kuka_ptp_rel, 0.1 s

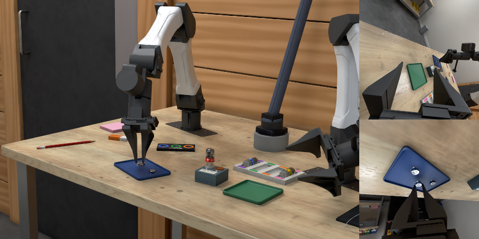R joints 33 27 93 35 83 -12, 427 -46 881, 29 34 -90, -73 68 2, 15. L joints -60 -7 152 52 20 113, 294 356 955, 76 -56 -33, -27 -73 62, 75. Camera 1235 1169 1346, -59 -77 -24, -80 61 1

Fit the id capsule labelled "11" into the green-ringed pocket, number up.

R: PTP_REL {A1 0.10, A2 -5.20, A3 5.52, A4 -0.65, A5 -0.30, A6 -0.52}
R: GRIP(12.0)
